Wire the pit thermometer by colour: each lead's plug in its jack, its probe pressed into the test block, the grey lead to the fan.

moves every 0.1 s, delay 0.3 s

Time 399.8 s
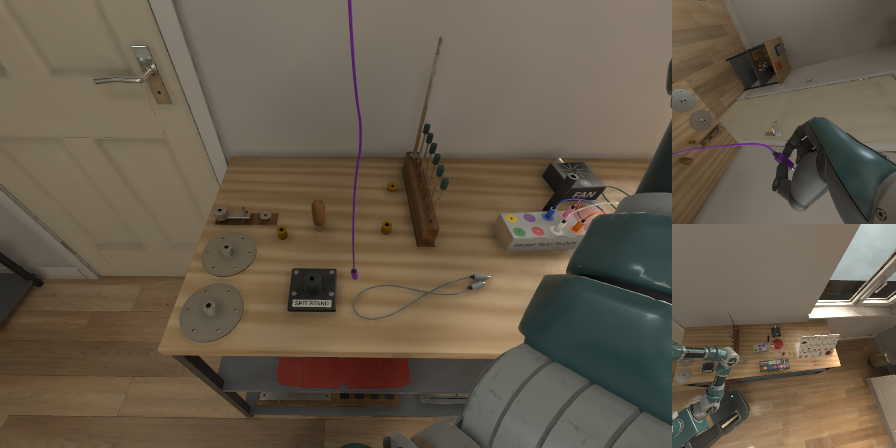C550 R496481327501582558400499502002t518534607i519556607m506545563r490543556l478542551e567505307

B498497500
B493489500
B487479500
B481469499
B477462499
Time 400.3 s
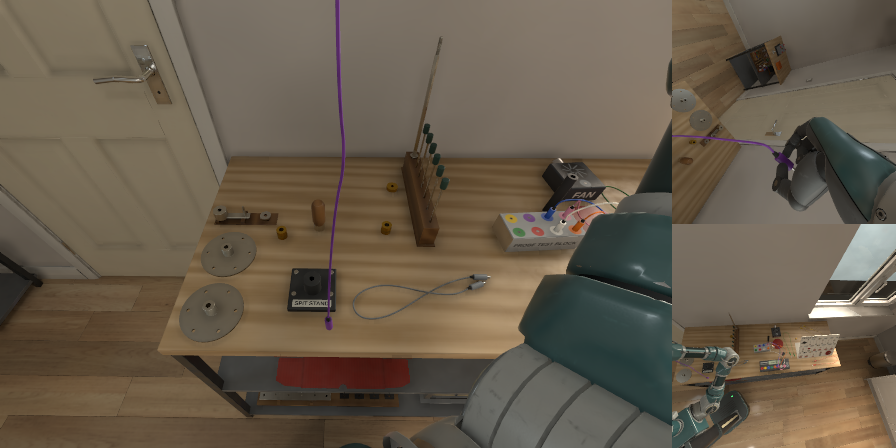C550 R496481327501582557400500502002t518534607i519556607m506545563r490543556l478542551e567505307

B473456499
R498500498 B470452499
B469449499
B469449499
B470450499
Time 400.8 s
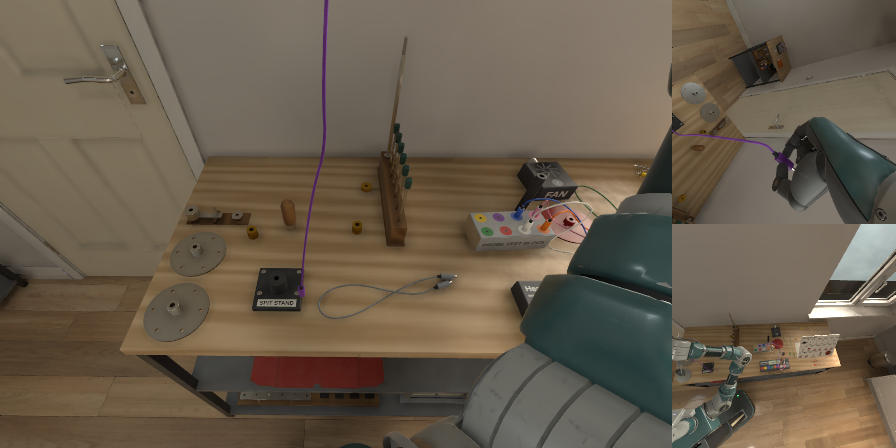C550 R496481327501582558400499502002t518534607i519556607m506545563r490543556l478542551e565505307

B471454499
B474458499
B479465500
B484473500
B490483500
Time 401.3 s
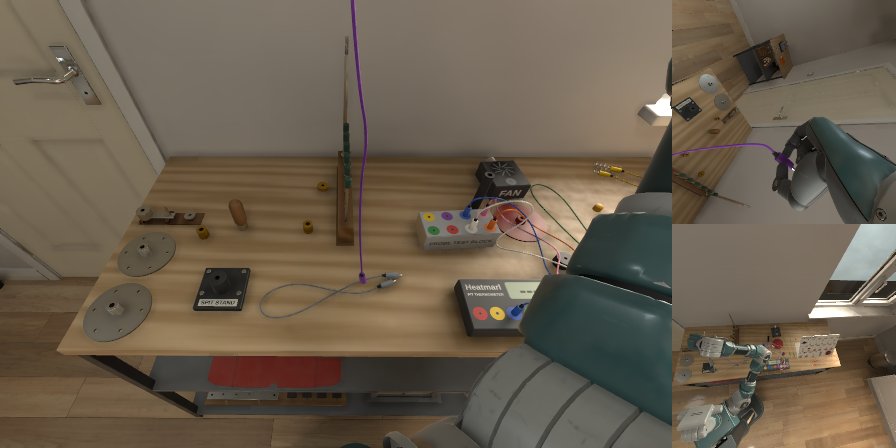C550 R495481327501582557400499502002t518534607i519556607m506545563r490543556l478542551e566505307

B495493500
hold
hold
hold
hold
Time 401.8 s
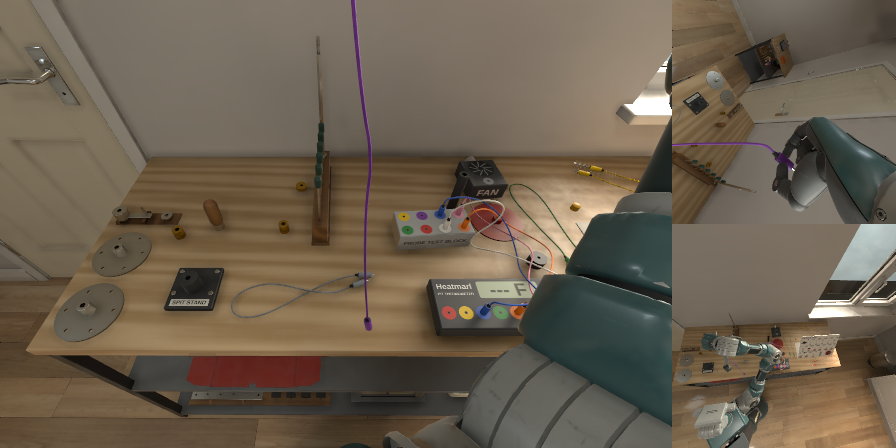C550 R495481326500582558400499502002t518534607i519556607m506545563r490543556l478542551e566505307

hold
hold
hold
hold
hold
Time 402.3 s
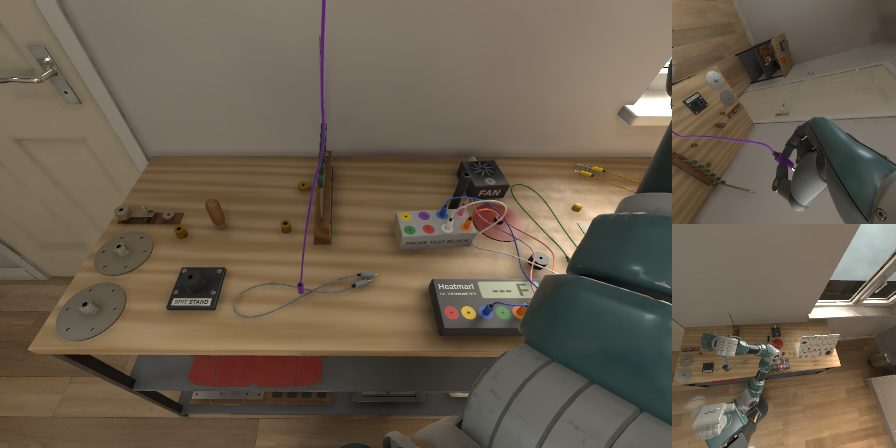C550 R496481327501582557400499502002t518534607i519556607m506545563r490543556l478542551e567505307

hold
hold
hold
hold
hold
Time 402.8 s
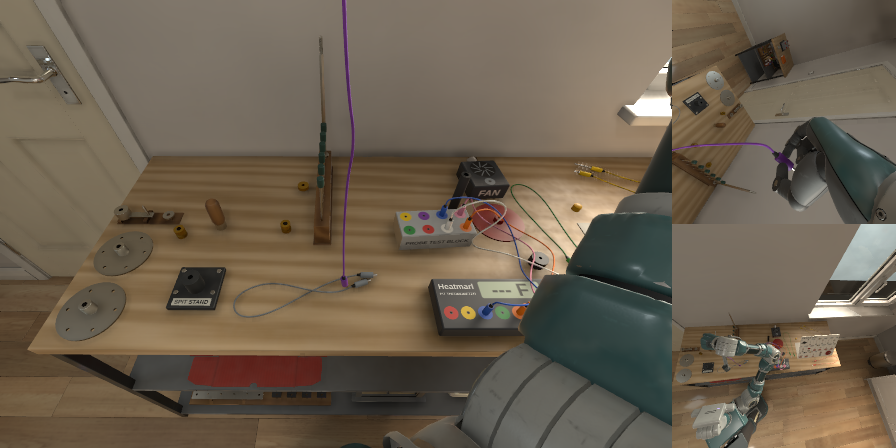C550 R496481327501582558400499502002t518534607i519556607m506545563r490543556l478542551e567505307

hold
hold
hold
hold
hold
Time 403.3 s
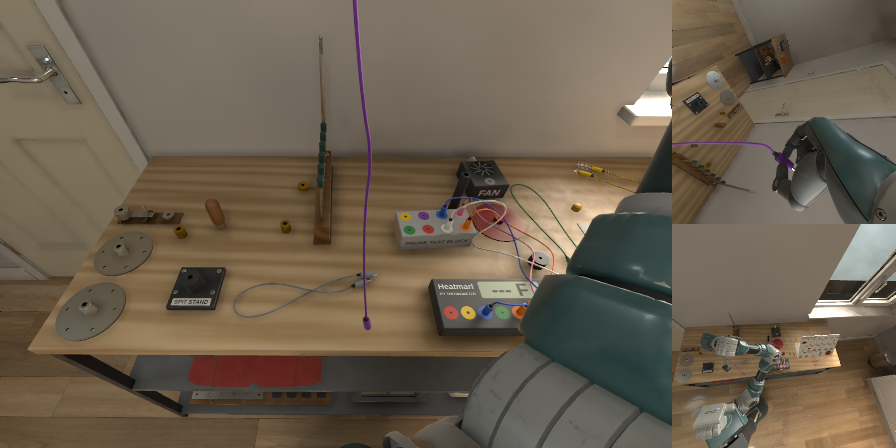C550 R496481327501582558400499502002t518534607i519556607m506545563r490543556l478542551e567505307

hold
hold
hold
hold
hold
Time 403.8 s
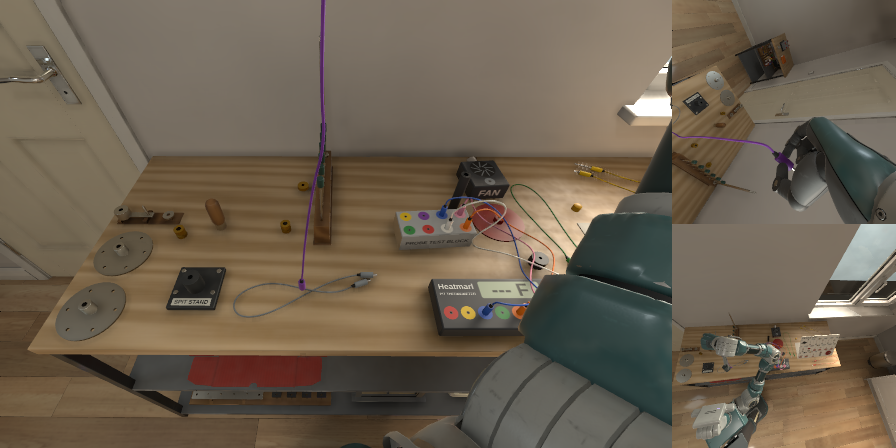C550 R496481327501582558400499502002t518534607i519556607m506545563r490543556l478542551e567505307

hold
hold
hold
hold
hold
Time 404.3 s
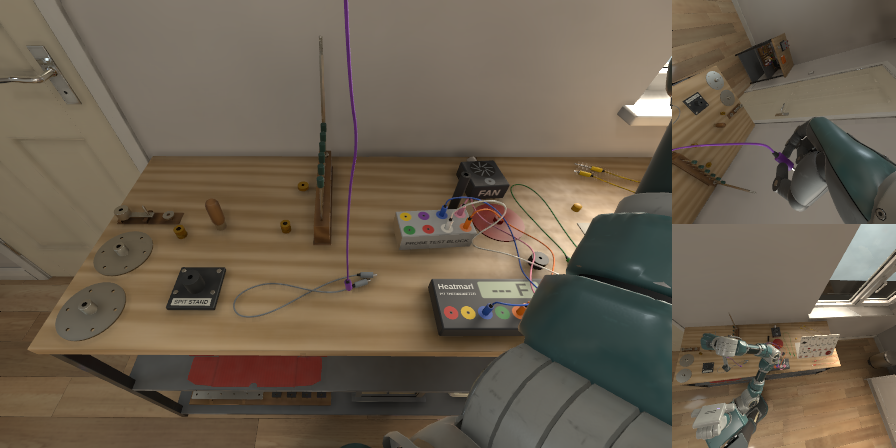C550 R496481327501582558400499502002t518534607i519556607m506545563r490543556l478542551e567505307

hold
hold
hold
hold
hold
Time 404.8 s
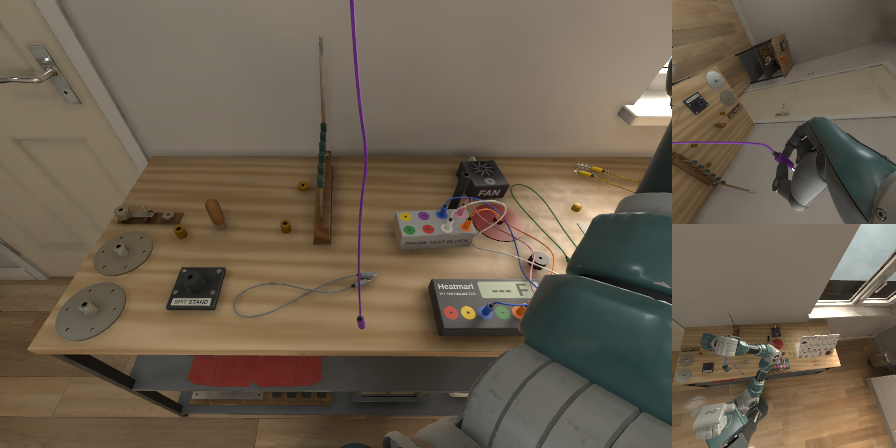C550 R496481327501582558400499502002t518534607i519556607m506545563r490543556l478542551e567505307

hold
hold
hold
hold
hold
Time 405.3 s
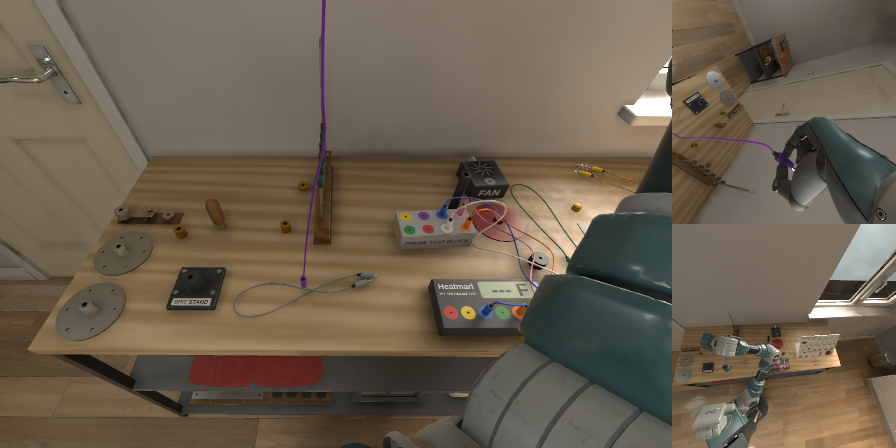C550 R496481327501582558400499502002t518534607i519556607m506545563r490543556l478542551e567505307

hold
hold
hold
hold
hold
